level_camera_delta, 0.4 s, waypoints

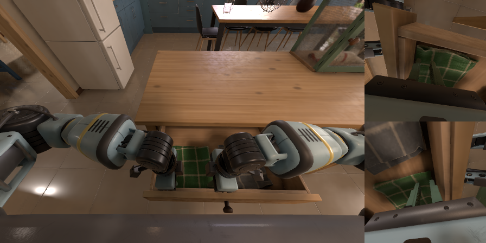R 100 465 104, -18 98 -5, -2 -6 -100, 24. L -27 466 108, 16 98 -6, 2 5 100, 23. Base. Head 0 52. Camera 1191, 0 79 62, 100 0 0

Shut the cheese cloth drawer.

R500472501501500500503 L501472501500501500503
